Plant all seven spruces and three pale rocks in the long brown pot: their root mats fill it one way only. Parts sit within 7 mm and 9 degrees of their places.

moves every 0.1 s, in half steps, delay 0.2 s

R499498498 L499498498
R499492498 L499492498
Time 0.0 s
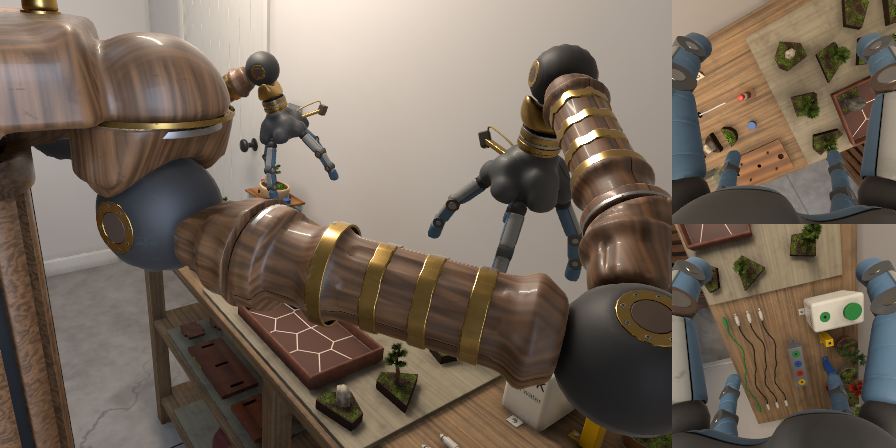C522 R570584439496598521593511464196t500390679i609500679m500609679r391500679e555556329 L481600576535594506577475441195t500610679i610500679m500390679r390500679e367587581

R499480498e502482506 L497478500e504482502
R496464498e501468504 L497464500e503466500
R496456498e501460504 L496458498e503458500
R497462497e501464504 L497462497e503464500
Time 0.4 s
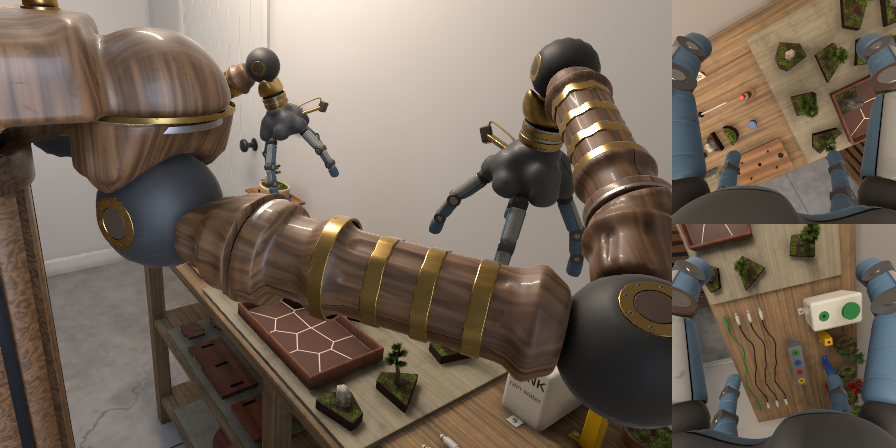C522 R570581439496598521593511464196t500390679i609500679m500609679r391500679e555554330 L481597577535594506577475441195t500610679i610500679m500390679r390500679e368585581

R499476498e501474504 L499474498e504474499
hold
hold
R499498498
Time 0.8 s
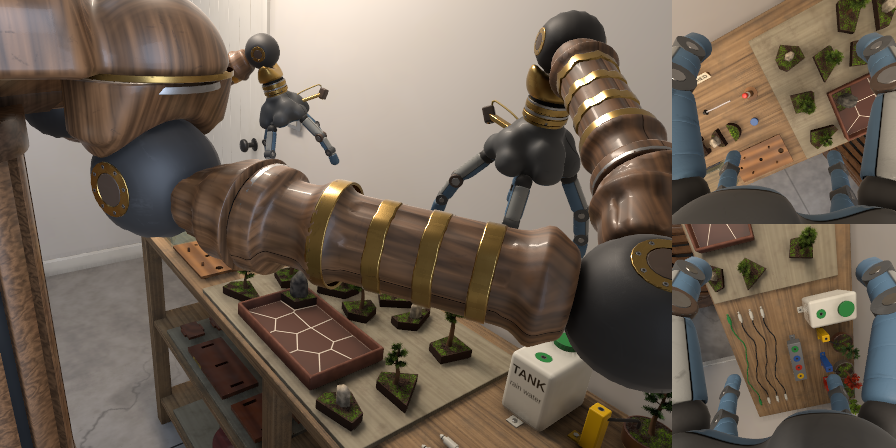C522 R570574439496598521593511464196t500390679i609500679m500609679r391500679e555546329 L481590576535594506577475441195t500610679i610500679m500390679r390500679e367577581

hold
hold
R496498483508500504500t500504500i496500500m500496500r504500500e487506472 L480498498495512494500t500495500i495500500m500505500r505500500e466500494
R496500464521500509500t500510500i490500500m500490500r510500500e468532443 L463498497488524486500t500490500i490500500m500510500r510500500e433504486
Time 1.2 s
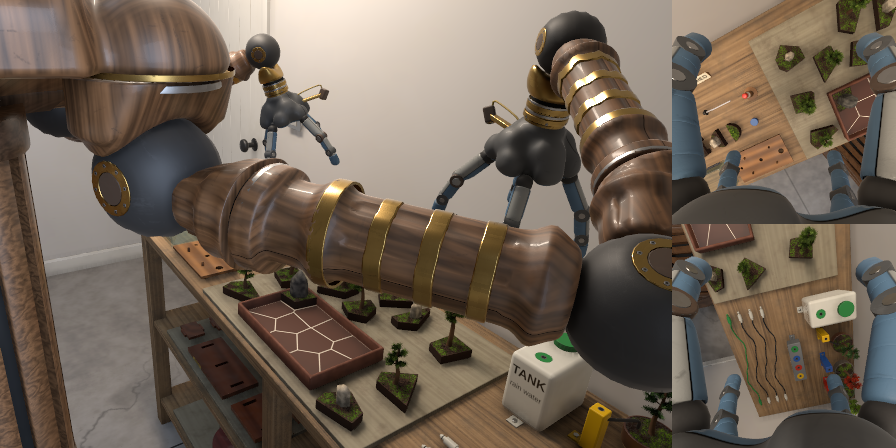C522 R570574439496598521593512464196t500390679i609500679m500609679r391500679e555546329 L481590576535594506577475441195t500610679i610500679m500390679r390500679e367577581

R492504447534500516500t500512500i488500500m500489500r511500500e451580426 L455498493485530479500t500488500i488500500m500512500r512500500e426536471
R492508438544500521500t500510500i489500500m500489500r511500500 L455498493482534473500t500491500i489500500m500511500r511500500e440564459
R495514439548500522500t500507500i489500500m500489500r511500500 L458500496483536470500t500493500i489500500m500511500r511500500
R498520444549498524500t500505500i489500500m500489500r511500500 L463502500484536469500t500495500i489500500m500511500r511500500
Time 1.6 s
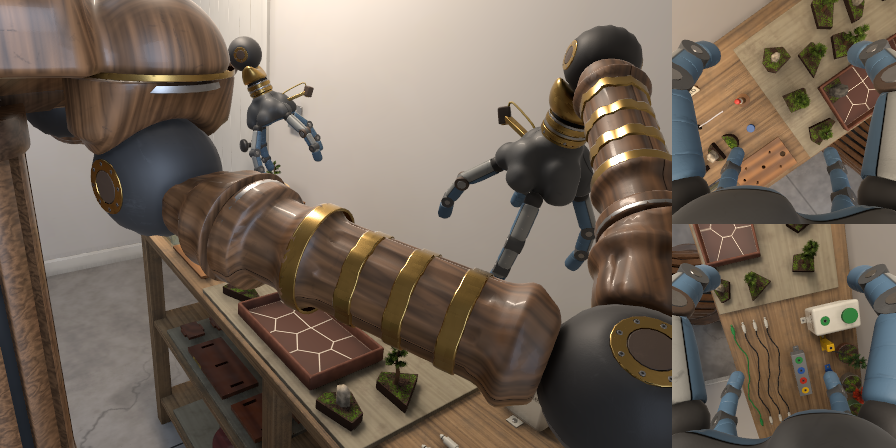C522 R569575431488591539591526468178t500401679i598500679m500599679r401500679e548554318 L474590575545589490561461431178t500599679i599500679m500401679r401500679e355580577

R498528452549498524500t500505500i489500500m500489500r511500500 L465504498486534468500t500495500i489500500m500511500r511500500
R498534457546498524500t500506500i489500500m500489500r511500500 L465504498487532466500t500494500i489500500m500511500r511500500
R496544464546498524500t500507500i489500500m500489500r511500500 L462504498489530465500t500492500i489500500m500511500r511500500
R495550473545500522500t500508500i496500500m500496500r504500500e423614523 L462502498489528462500t500492500i495500500m500505500r505500500
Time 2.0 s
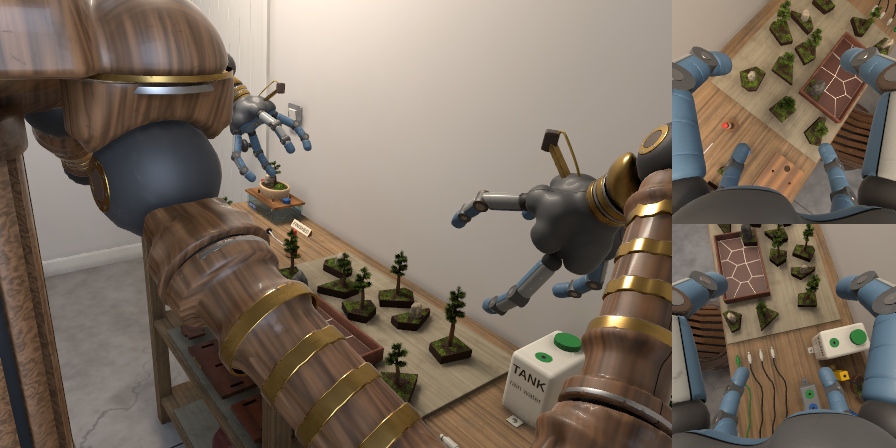C522 R568579420474566570584551484158t500409679i586500679m500586679r414500679e529585307 L466590574560573467528442424158t500592679i586500679m500414679r414500679e346597566

R496548483534500518500t500509500i496500500m500496500r504500500 L461504497489526459500t500491500i495500500m500505500r505500500
R497538490523498512500t500509500i497500500m500497500r503500500 L458504496492524460500t500491500
R497524497512498505500t500499500i494500500m500495500r505500500 L459506495495520463500t500501500i494500500m500506500r506500500
Rt500509500i479500498m500479498r521500498 L464506494495516470500t500491500i479500498m500521498r521500498
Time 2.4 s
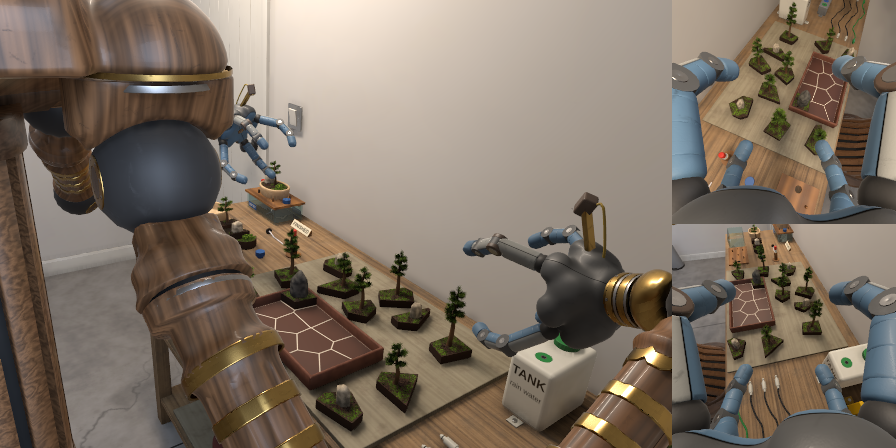C522 R567589415465537586576565502141t500419679i578500679m500579679r421500679e512611311 L458590573570549448493433426140t500581679i578500679m500422679r422500679e345613554

Rt500501500i500500499m500499500r501500500 L476502497496508483500t500499500i500500499m500500499r501500500
Rt500507500i496500500m500495500r505500500 Lt500496500i504500500m500496500r496500500
Rt500499499i511500500m500510500r490500500 Li511500501m500489501
Rm500506500r494500500
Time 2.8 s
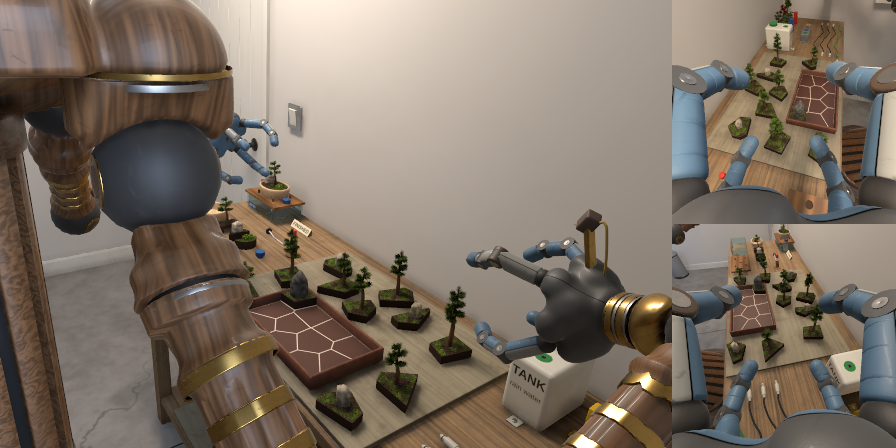C522 R567591415464534587575566505124t500424679i568500678m500568679r432500679e509615314 L452590572573533440473434430123t500576679i568500678m500432678r433500679e346622545

Ri506500500 L499500498r498500500
hold
hold
R496496498 L496498498
hold
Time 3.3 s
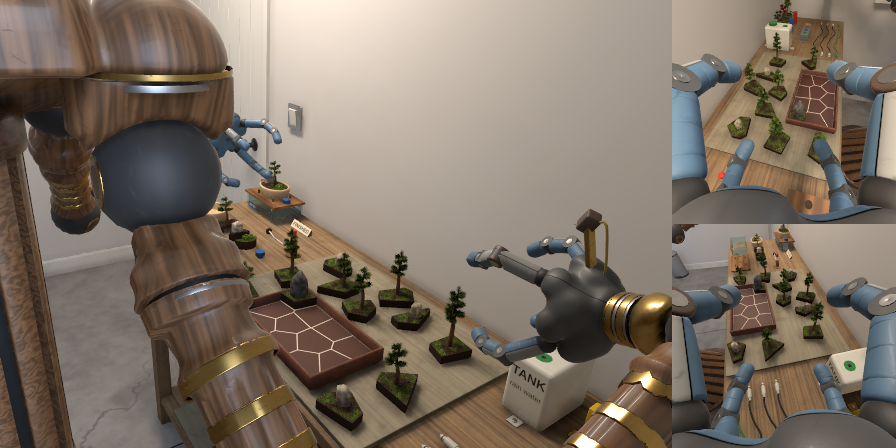C522 R567591415464534587575566505132t500424678i576500679m500575679r425500679e509615314 L452591572573534440473434430132t500576679i576500679m500424679r425500679e346622545

hold
hold
B497502499
B489511498
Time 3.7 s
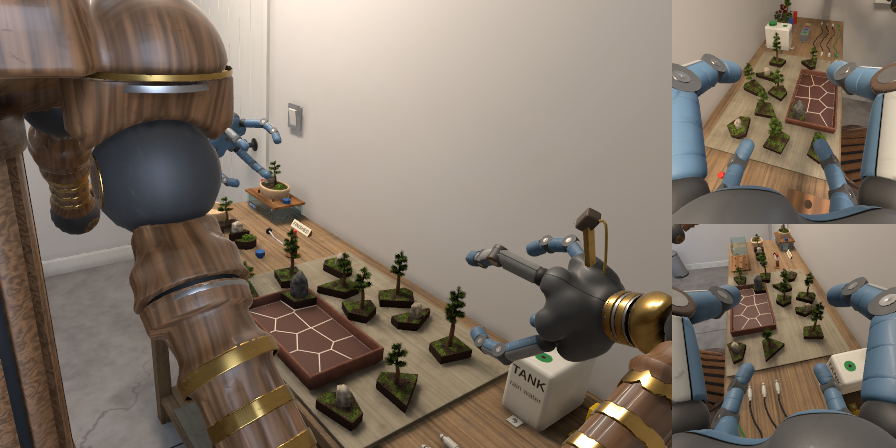C522 R567590415464534587575566505132t500424678i576500679m500575679r425500679e509615314 L452590572573534440474434430132t500576679i576500679m500424679r425500679e346622545

B479521496
R487492500 B472528494
B471528495
B478521496
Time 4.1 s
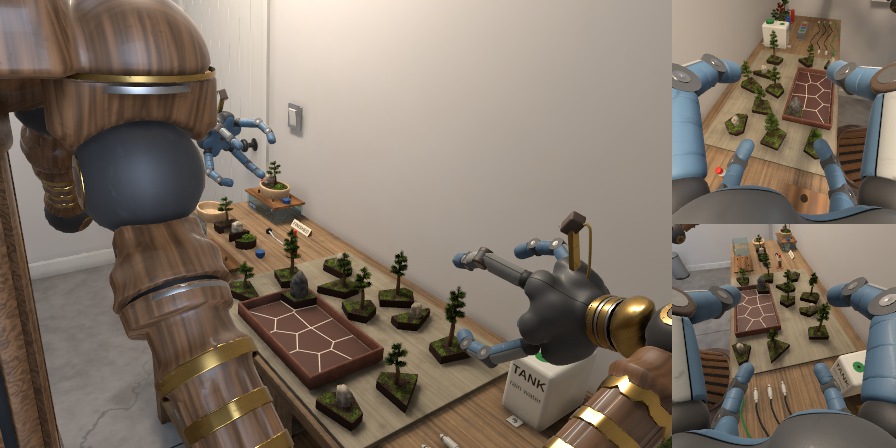C522 R559591415465534587574567504132t500424678i576500679m500575679r425500679e502615314 L446591572572534439473434430132t500576679i576500679m500424679r425500679e341622546

B490509498
R516510497500500503500 L517502496
hold
hold
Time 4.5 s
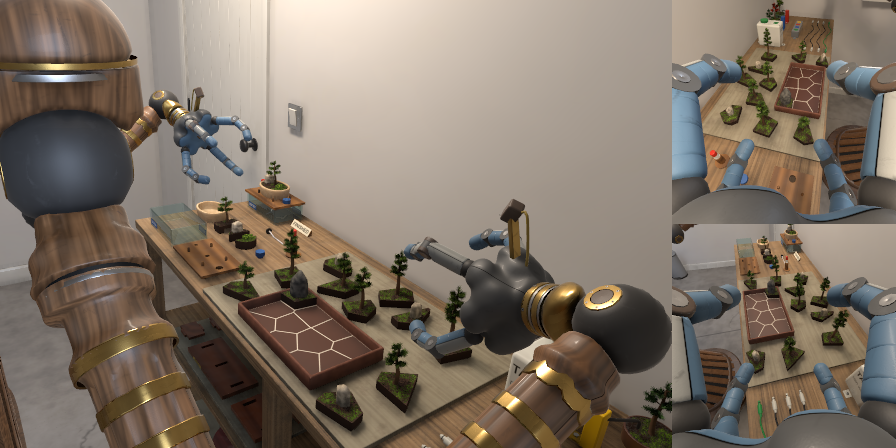C522 R545589415466535588575566503132t500424678i576500679m500575679r425500679e487615314 L433590574572533439472434431132t500576679i576500679m500424679r425500679e329622549

hold
hold
hold
hold
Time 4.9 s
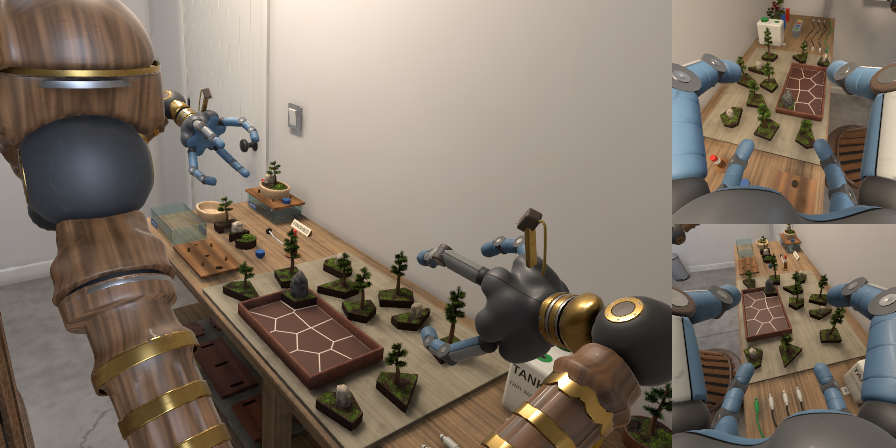C522 R549591414466534588574567503132t500424678i576500679m500575679r425500679e489615314 L437591573571534439472434431132t500576679i576500679m500424679r425500679e330622549

hold
hold
R499498514499500496500t500503500i497500500m500498500r502500500
R499496533495498491500t500509500i492500500m500492500r508500500
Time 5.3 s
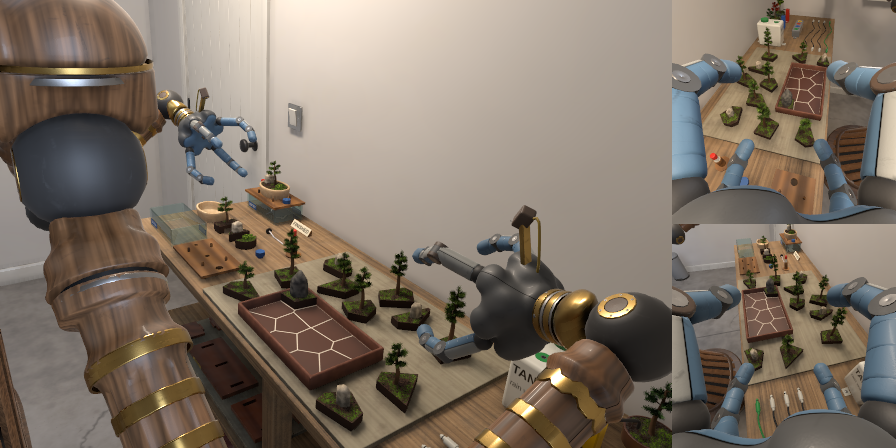C522 R548590415466534588575567503132t500424678i576500679m500575679r425500679e488615314 L436591574571534439472433431132t500576679i576500679m500424679r425500679e330622549

R500496552492496488500t500513500i488500500m500488500r512500500
R503498568490494482500t500512500i488500500m500488500r512500500
R501496585485492476500t500512500i488500500m500488500r512500500
R503496597483490470500t500511500i488500500m500488500r512500500e577446526
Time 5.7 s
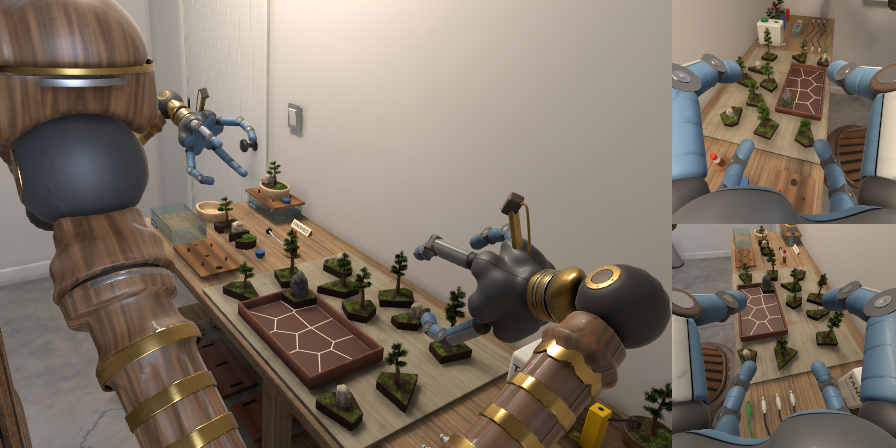C522 R549590424466540585579561502114t500434678i568500679m500567679r433500679e493613316 L436591573571534439472434431132t500576679i576500679m500424679r425500679e330622549

R504496601480488467500t500511500i488500500m500488500r512500500
R503494602479484466500t500511500i488500500m500487500r513500500
R503494605477482464500t500511500i488500500m500487500r513500500
R503494605475480464500t500511500i488500500m500487500r513500500e593410570
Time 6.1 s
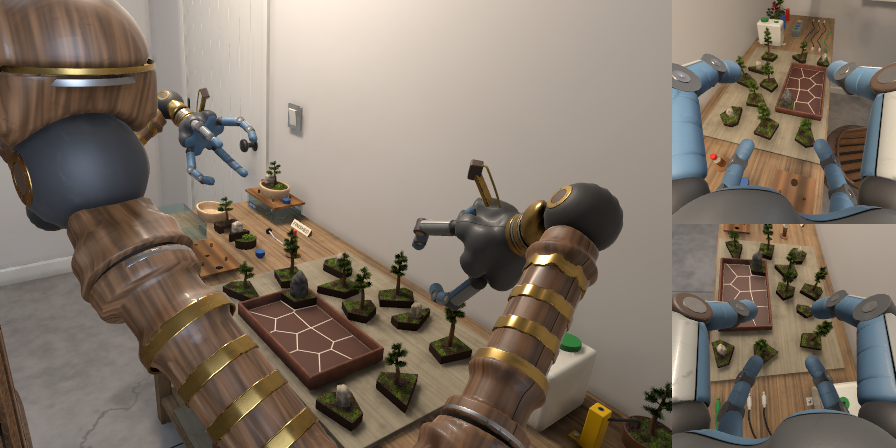C522 R550591445470560574591542503087t500447678i554500679m500554679r446500679e509602322 L436591573571534439472434431132t500576679i576500679m500424679r425500679e330622549

R503494605475478464500t500511500i488500500m500487499r513500499e591402586
R504494604473476465500t500510500i489500500m500494499r506500499e583402605
R504496604473474468500t500504500i495500500m500494500r506500500e572402620
R504498604471474469500m500499500r501500500e560402630
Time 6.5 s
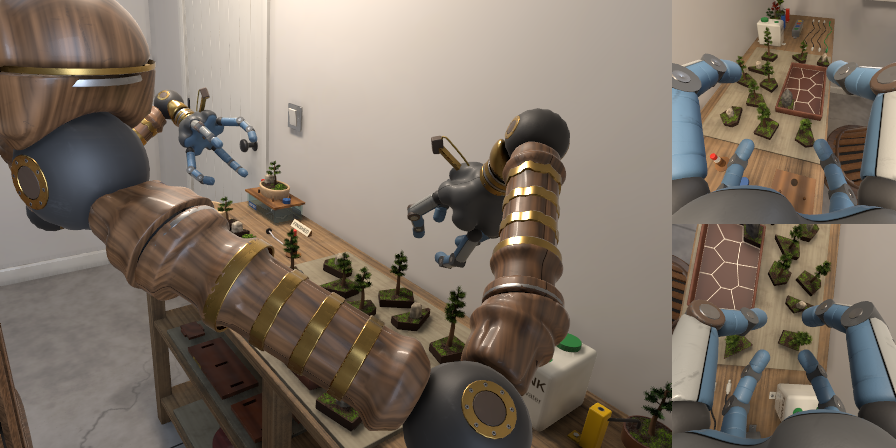C522 R552591468477580556597518514058t500461679i540500679m500539679r461500679e530582338 L436591574571534439472434431132t500576679i576500679m500424679r425500679e330622549

R503504602471474472500t500505498i492500497m500490497r510500497e545410640
R503512602472472474500t500502500i498500500m500498500r502500500e529422646
R503528597472472476500t500504498i493500497m500493497r507500497e513438646
R504546588472474479500t500509496i486500494m500486494r514500494e499456642
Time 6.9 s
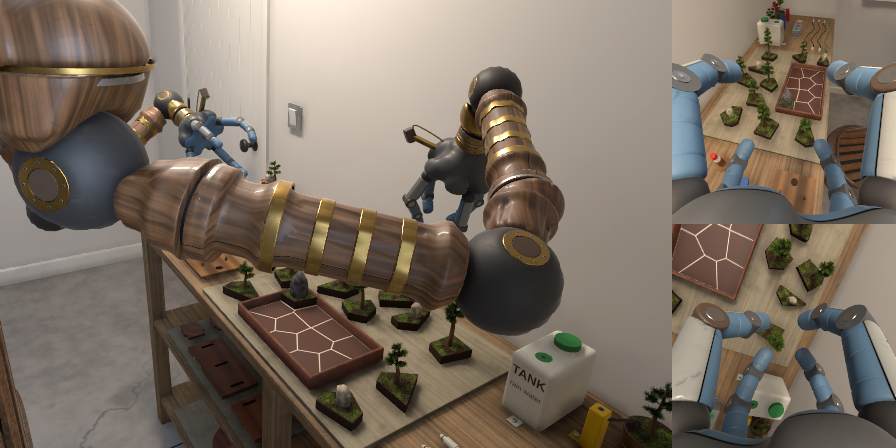C522 R554592491486594532595503532047t500466678i534500678m500533678r467500678e544561367 L436591574571534439472433431132t500576679i576500679m500424679r425500679e330622548

R504564573475476482500t500501500i498500500m500499500r502500500e489478627
R502580556476478484500t500503500i495500499m500495499r505500499e483496606
R501592536481480487500t500493504i510500505m500510505r490500505e482516581
R501598520485486492500r492500503e482530560
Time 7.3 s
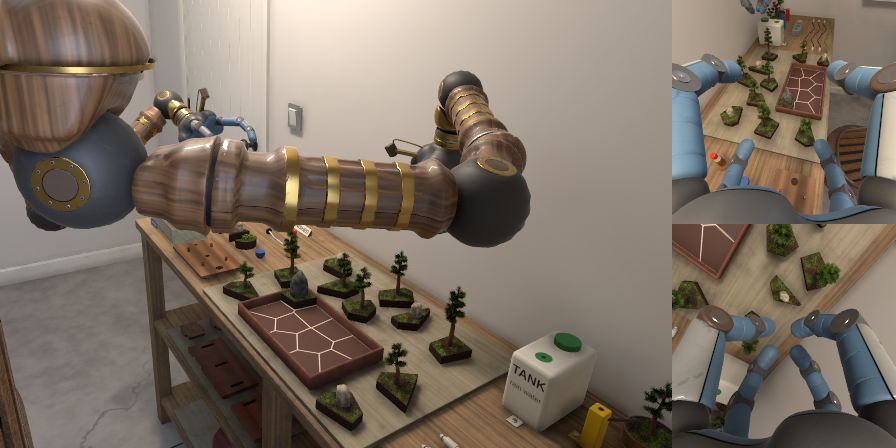C522 R555604509495599510586499551035t500471676i526500675m500525675r475500675e545551397 L436591574571534439472433431132t500576679i576500679m500424679r425500679e330622548

R501602504492494494500e487540534
R502598499i503500501e490546513
R499586496502500499500i501500500
R499570496
